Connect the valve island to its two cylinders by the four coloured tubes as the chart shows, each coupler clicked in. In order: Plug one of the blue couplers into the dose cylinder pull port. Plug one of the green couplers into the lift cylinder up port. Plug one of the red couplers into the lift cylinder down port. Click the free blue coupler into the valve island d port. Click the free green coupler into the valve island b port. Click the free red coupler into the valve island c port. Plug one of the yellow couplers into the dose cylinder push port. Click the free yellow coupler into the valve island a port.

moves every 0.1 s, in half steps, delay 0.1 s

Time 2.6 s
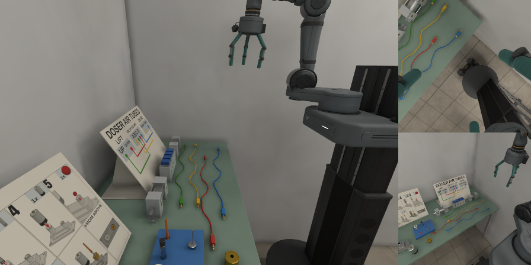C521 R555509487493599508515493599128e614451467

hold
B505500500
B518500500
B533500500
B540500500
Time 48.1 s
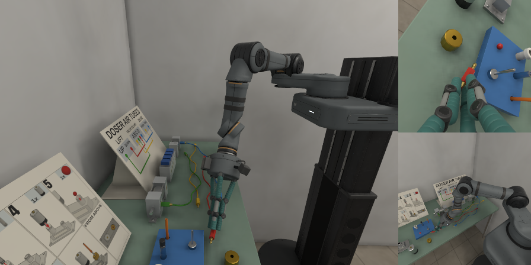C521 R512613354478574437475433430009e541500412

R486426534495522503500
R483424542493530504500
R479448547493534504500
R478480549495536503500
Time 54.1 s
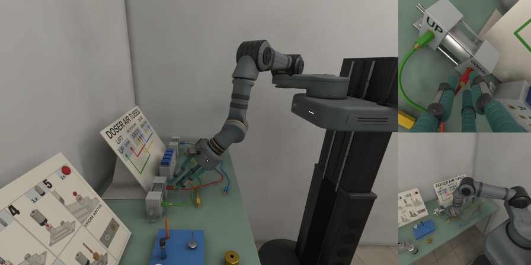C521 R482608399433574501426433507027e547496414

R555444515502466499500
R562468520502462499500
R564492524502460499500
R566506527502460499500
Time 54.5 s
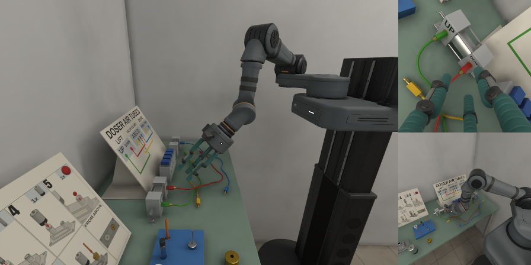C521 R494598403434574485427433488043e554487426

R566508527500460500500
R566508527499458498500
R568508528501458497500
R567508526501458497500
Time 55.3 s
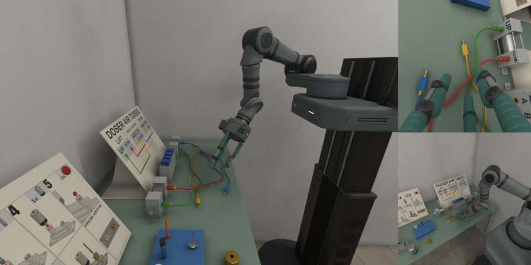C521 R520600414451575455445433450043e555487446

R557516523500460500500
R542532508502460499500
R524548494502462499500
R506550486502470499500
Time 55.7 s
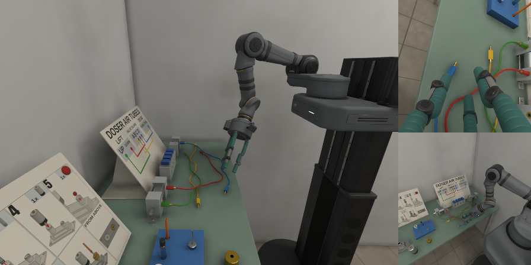C521 R532605418468575442464434434043e548493459

R497542486501480497500
R497524490499490498500
R501508497500496500500
hold
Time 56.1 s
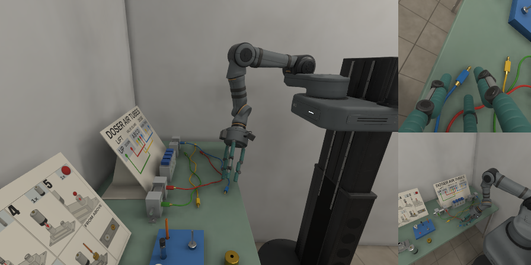C521 R532613415476575439472434430043e544499459

hold
R494516496500502500478
R490532494
R492536493500502500500
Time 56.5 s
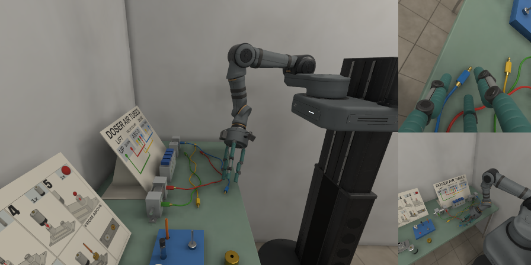C521 R531615415476575439473434430041e543502458

R495528496
R498520496
R499516498502500499478
hold
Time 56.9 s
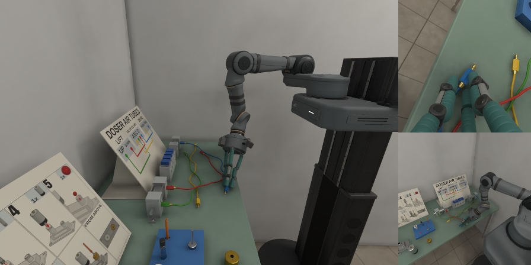C521 R530620414476575439472434430020e543506457

R500510496
R501508493500500500500
hold
R502504495
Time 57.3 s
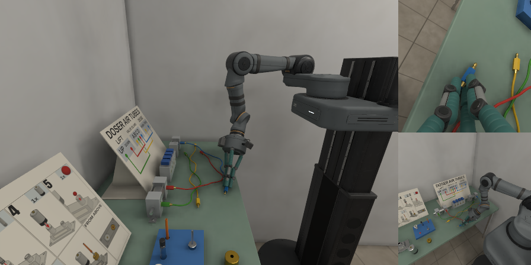C521 R530621414475576439472435430010e543506457

R502498495
R500484496
R499468498
R501464502
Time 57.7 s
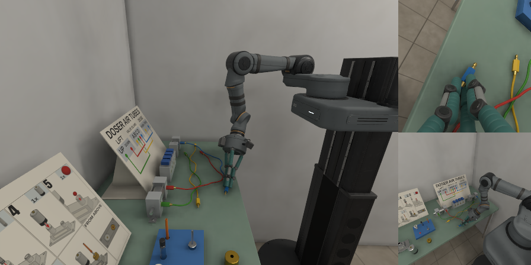C521 R530618413475576439472435430009e543503457

R501472502
R500484500
R499494498
hold
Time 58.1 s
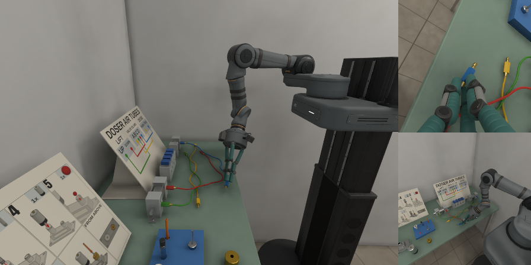C521 R530613413475576439472435430009e544499457

hold
R496490505500510500500
R489478510500520500500e521478496
R485468514500528500500e532466493
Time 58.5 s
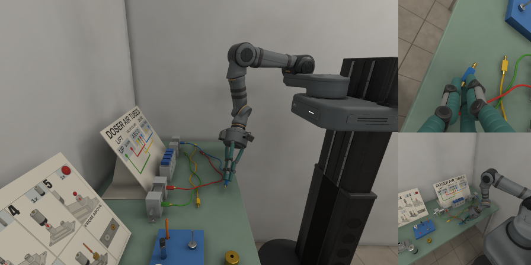C521 R529611414471576441467435432009e546497456

R483462520500532500500
R480462526500534500500
R476470532500536500500
R469482545500536500500
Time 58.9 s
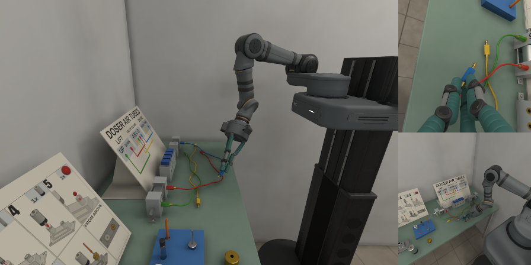C521 R525603420458576450451435442009e552489455

R464492557500536500500
R459498566501536502500
R458500568501538502500
R460502567500538500500
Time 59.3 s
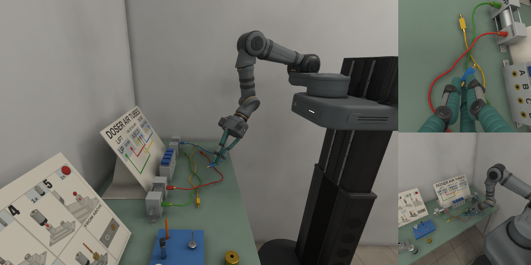C521 R517602433446575463438434458009e553488459

R461504565502536499500
R462506562503536501500
R463506559501538502500
R462508553501538502500
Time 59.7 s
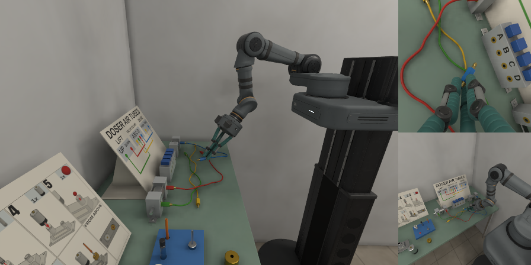C521 R510603445439576477429434473009e553489462

R461510547502536499500
R457518535502534499500
R452522525501532502500
R450526512501532502500
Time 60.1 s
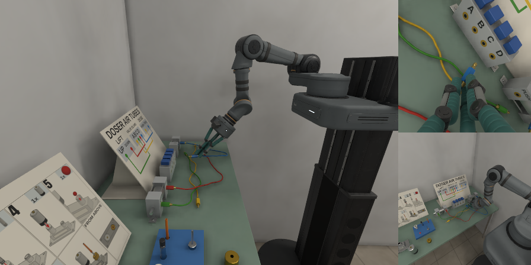C521 R500607455435575495425434495009e551493459

R451528505502530499500
R459524499502522499500
R470518498501516502500
R484510499501508502500
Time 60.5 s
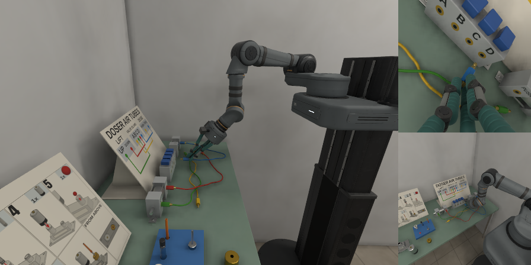C521 R491612455435576507425434508009e546498453

hold
R500500500500500500500
hold
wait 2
R500498500
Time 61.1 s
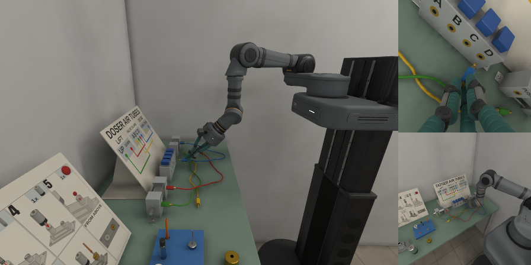C521 R490612455435575507425434509009e546499452

hold
hold
hold
R489500501
R479500502
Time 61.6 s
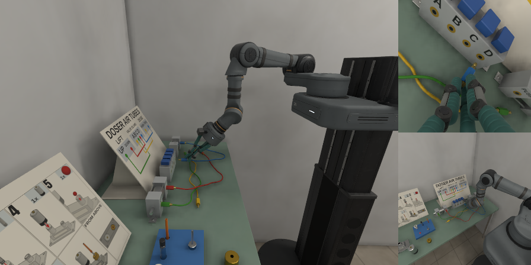C521 R490612455435575507425434508009e546499453

R478500500
R482500500
R487500502
R489498501
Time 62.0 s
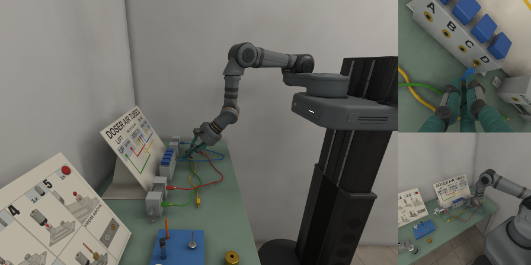C521 R486612455435576507425435508009e544499453

R491498500
hold
R496500500
hold
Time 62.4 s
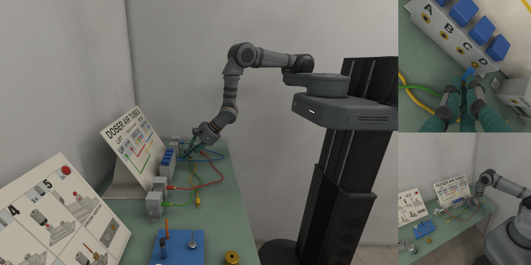C521 R485612456435576507425435508009e544499454

R496500500503500501500
R490500498512500501500
R484500499518500500500
R473500500513500500500
R467500501503500501500
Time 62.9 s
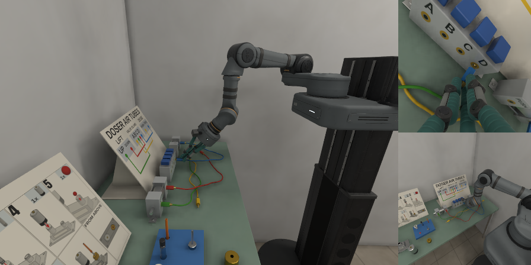C521 R484612455435575513424435503009e541499449

R457498504490500503500
R446498505480500506500
R451500505474500506500
R453498504475502508500
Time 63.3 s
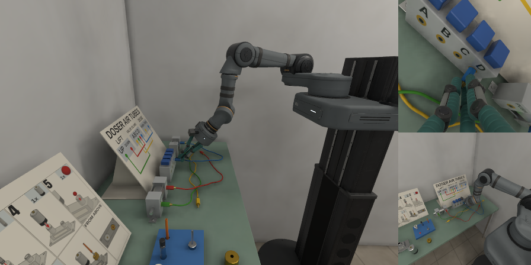C521 R482612456437578508423437507009e541499454

R468500503485502510500
R485500501
R495502498505502509500
R504502498509502504500
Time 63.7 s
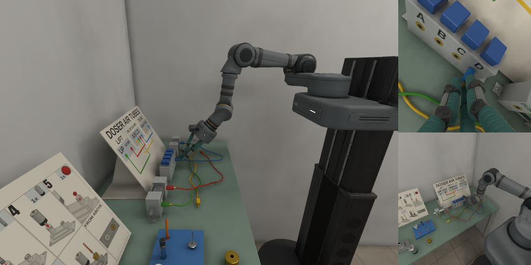C521 R482612456435576500424436514009e544499459

R504502500508500503500
hold
hold
R503500501501500497513
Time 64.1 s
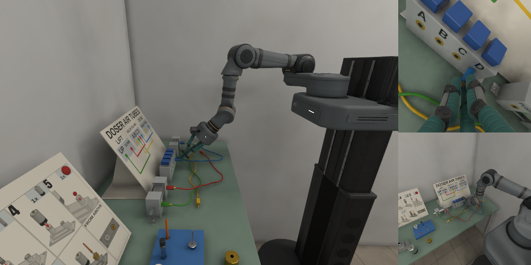C521 R482612456434575504426434512009e544500457

R500498500
hold
R500492500500502500512
R507474501500510500500
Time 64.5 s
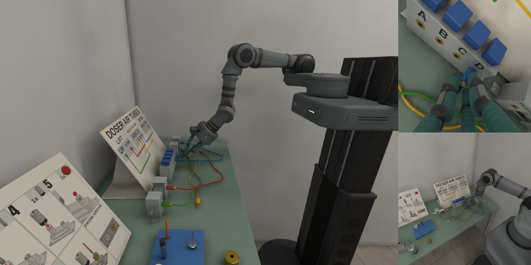C521 R482612456435576504425435511025e544499457

R517456503500520500516
R520456508503530501500
R515468517504538500500
R508486525504540500500
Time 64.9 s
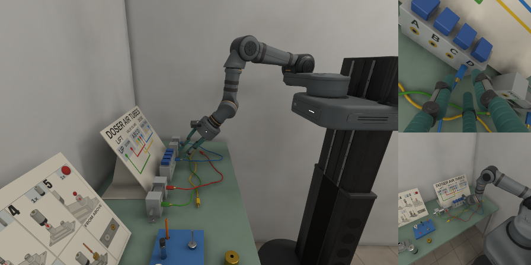C521 R486604457436575515428434523040e546491450

R505502531504540498500
R503508532502542499500
R503506532503540501500
R505506531504540500500
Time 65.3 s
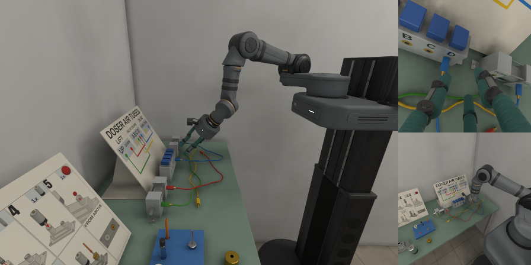C521 R487604463444576534438435543042e541491444

R505506531504540500500
R502508530504540500500
R502506530504540500500
R503506532504540500500
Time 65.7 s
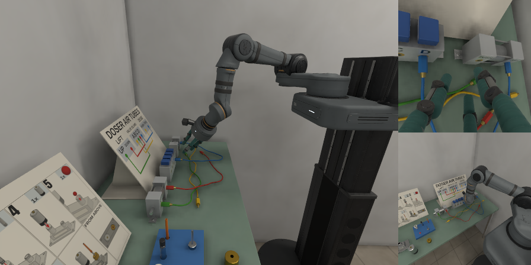C521 R487605470456575550452434557042e534494439

R503510532504540500500
R499520534503540501500
R497530533503536501500
R495530530503528501500
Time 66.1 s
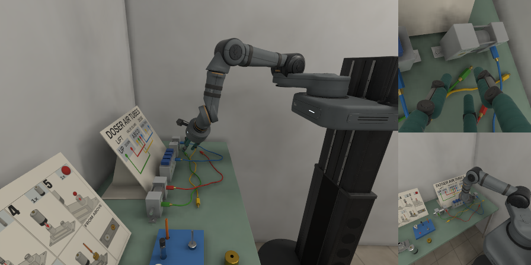C521 R487608476471574561468432567042e528498438

R496526522502520499500
R497514513500510500500
hold
hold
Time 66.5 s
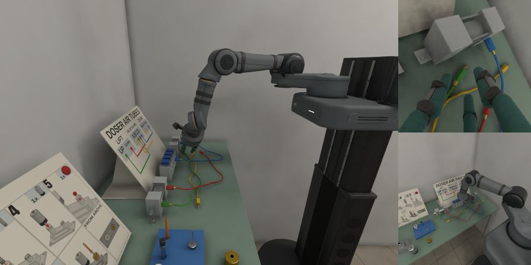C521 R486613481482573566479432570042e523505439

hold
R495516503500498500479
R492532506
R495534507501498502500
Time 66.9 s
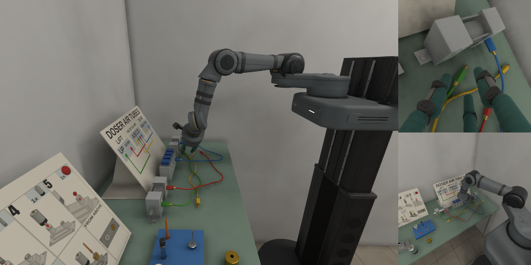C521 R486615481481573565479432570038e523508439

R497528504
R499522503
R499516503500498500479
hold
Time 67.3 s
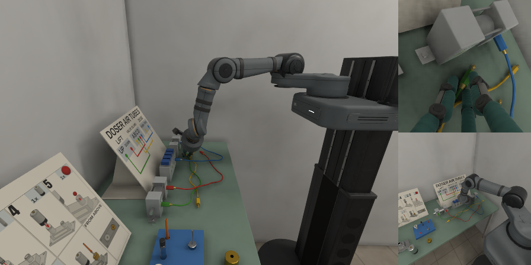C521 R485620482479572566479431569020e523513439

hold
R504506507
R504506507499502498500
R504504507
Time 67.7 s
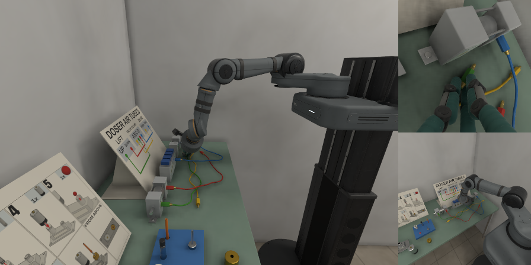C521 R485621482479572566478431569010e523513440

R503498505
R503484505
R501468502
R502464499
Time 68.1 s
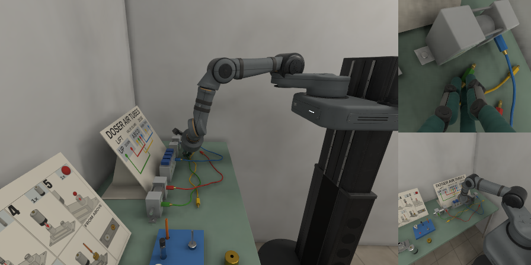C521 R485618483480573565478431570010e523510440

R499470498
R500484500
hold
hold
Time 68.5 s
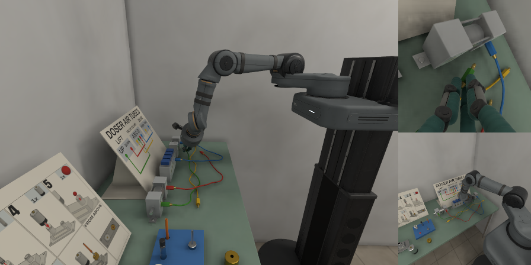C521 R485613482480573565478432570010e523506440

hold
hold
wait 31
R501476488500492500500
R502454474500484500500e525452492
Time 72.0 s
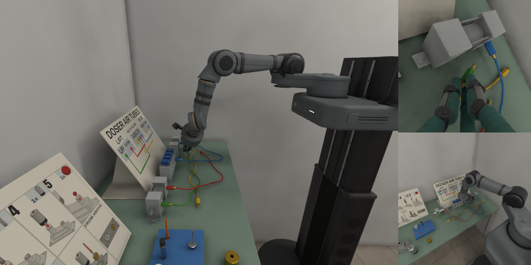C521 R485613482480573565478431569010e523504440

R515446459500474500500
R528454450500468500500
R539472444500466500500
R545492443500466500500
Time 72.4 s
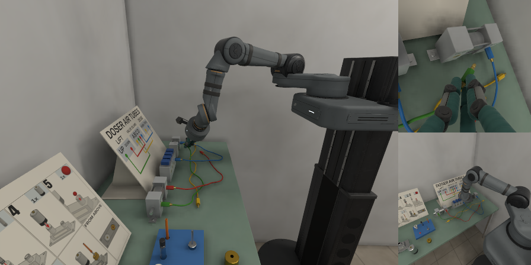C521 R489602473466573560465431564010e533493436

R545500443502464499500
R543502444501464497500
R536502443499464498500
R530504444499464498500
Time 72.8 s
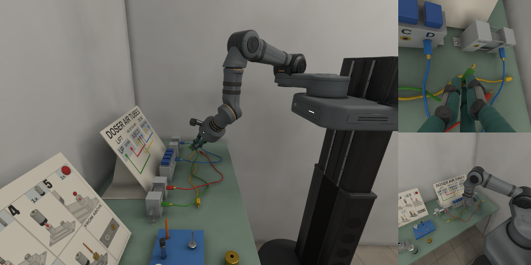C521 R498602462453572551451431553010e541491430

R521504444499464498500
R511504443499464498500
R504506442500464500500
R500508444498462501500
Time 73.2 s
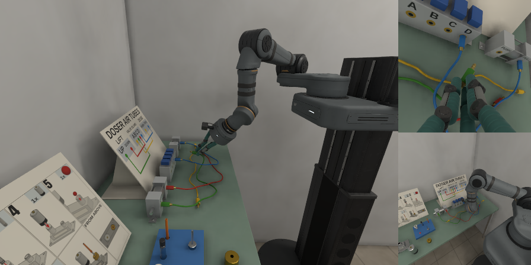C521 R503603449440572535437431536010e551491425

R491510446497464499500
R477516455499466498500
R456528471499468498500
R442536483498470501500
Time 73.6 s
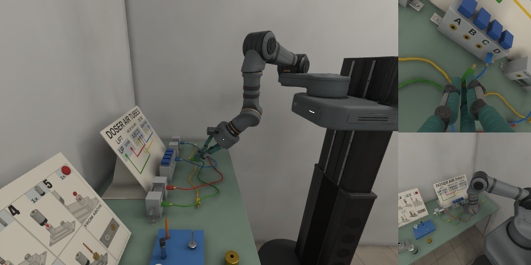C521 R499606438433572518430431518010e550495428

R445534494498476501500
R458524501497484499500
R479512502
R494502501500498500500
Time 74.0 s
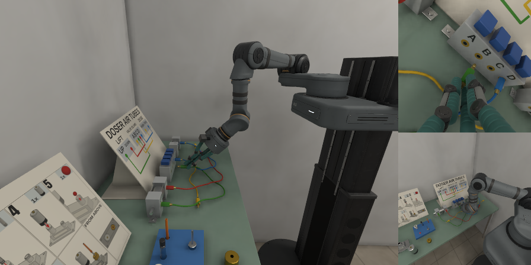C521 R489612437432573507428431508010e545500435

hold
R500500500
hold
hold
hold
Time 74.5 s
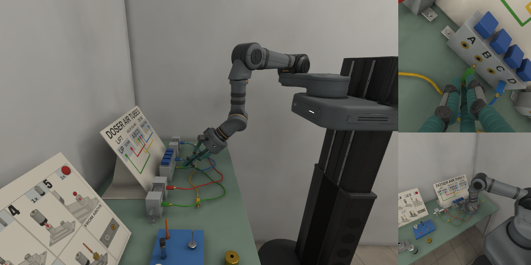C521 R489612437431572507428431507010e545500435

R491500500
R482500500
R480500501
R484500499
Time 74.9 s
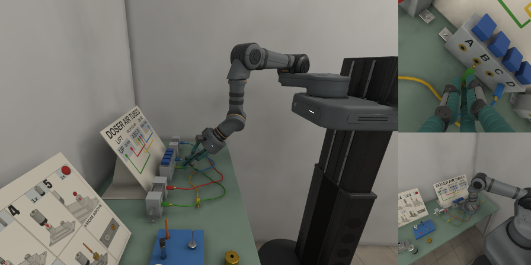C521 R486612438432573508428431507010e543501436

R487500497500498500500
R489500501
R492500502
hold
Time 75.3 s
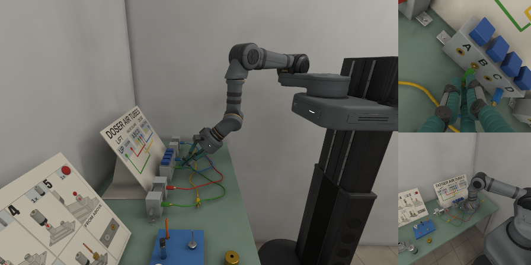C521 R484612437432573507427431507010e542501437

hold
hold
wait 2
R488500499509500500500
R482500500518502500500
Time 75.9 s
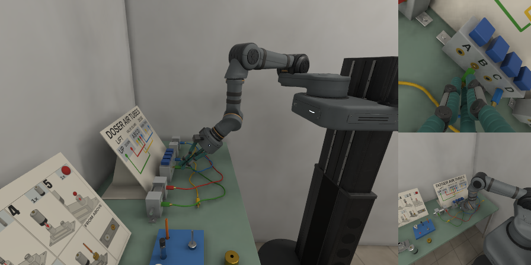C521 R484612437432573508427432505010e542500436

R472500498514502502500
R464500500504500503500
R454498503488500504500
R444498504479500506500
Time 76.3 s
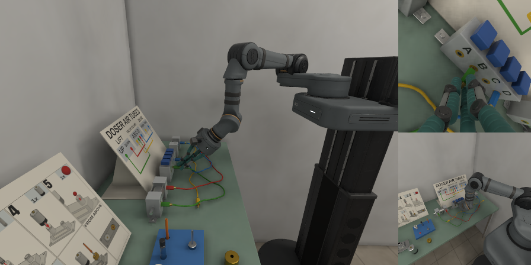C521 R482612437434574511426433503010e540500434

R445498506474500506500
R451498505475500508500
R465498502483502511500
R482500500495504512500
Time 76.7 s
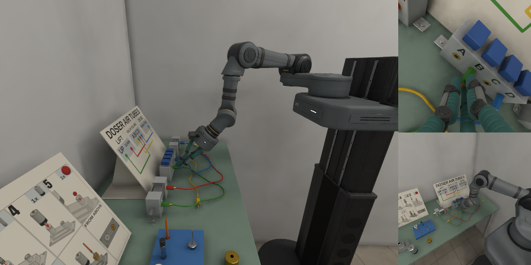C521 R481612438435576499425435512010e540500443

R493500499505502509500
R502500499510502506500
R502500499
R502500499503500501500
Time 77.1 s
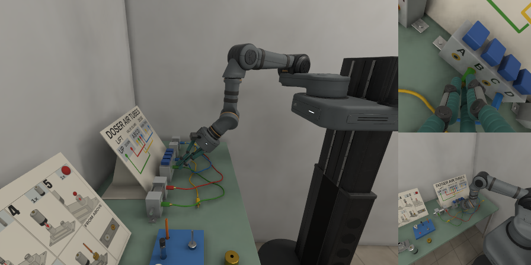C521 R482612438431573503428431511010e542501440

hold
hold
R500500500500500500513
R500498500
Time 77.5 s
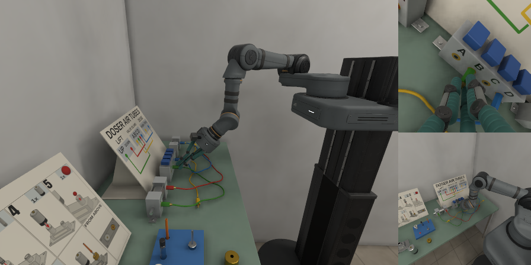C521 R482612438431573503428432511011e542501440

hold
R500492500500502500508
R510474502502508499500
R522456507502516499517
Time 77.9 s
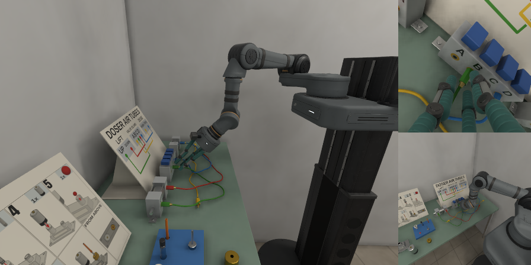C521 R482610438432573505428432513025e543498440

R534454527502526499500
R543464550502532499500
R548480568502536499500
R551494577502538499500
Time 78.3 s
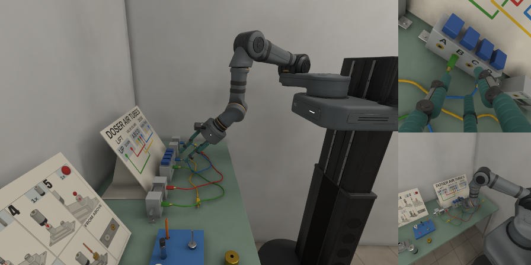C521 R490602445434573517431432525042e546491437

R551500582504538498500
R550500580503538496500
R548500581503538496500
R549500583504538498500
